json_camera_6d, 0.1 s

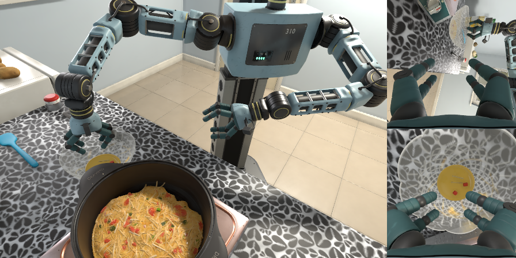R -320 60 748, -5 77 63, 90 -24 37, 44, tips 19 -30 114, 19 30 114, -19 30 114, -19 -30 115. L 58 -15 783, -93 26 24, -36 -73 -58, 60, tips 19 39 131, 19 -37 131, -19 -37 131, -19 38 131. Camera 635, 4 -77 -63
{"right": {"position": [-0.320, 0.060, 0.748], "rotation": [-0.439, -0.584, 0.683, 0.897, -0.244, 0.368], "gripper": 0.044, "thumb": [0.019, -0.030, 0.114], "index": [0.019, 0.030, 0.114], "middle": [-0.019, 0.030, 0.114], "ring": [-0.019, -0.030, 0.115]}, "left": {"position": [0.058, -0.015, 0.783], "rotation": [-0.024, 0.633, -0.774, -0.359, -0.728, -0.584], "gripper": 0.060, "thumb": [0.019, 0.039, 0.131], "index": [0.019, -0.037, 0.131], "middle": [-0.019, -0.037, 0.131], "ring": [-0.019, 0.038, 0.131]}}

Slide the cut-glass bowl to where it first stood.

{"right": {"position": [-0.308, 0.016, 0.718], "rotation": [-0.439, -0.585, 0.682, 0.897, -0.250, 0.364], "gripper": 0.044, "thumb": [0.019, -0.031, 0.114], "index": [0.019, 0.030, 0.115], "middle": [-0.019, 0.030, 0.114], "ring": [-0.019, -0.030, 0.115]}, "left": {"position": [0.057, -0.015, 0.782], "rotation": [-0.024, 0.633, -0.774, -0.360, -0.728, -0.584], "gripper": 0.060, "thumb": [0.019, 0.039, 0.131], "index": [0.019, -0.037, 0.130], "middle": [-0.019, -0.037, 0.130], "ring": [-0.019, 0.038, 0.131]}}
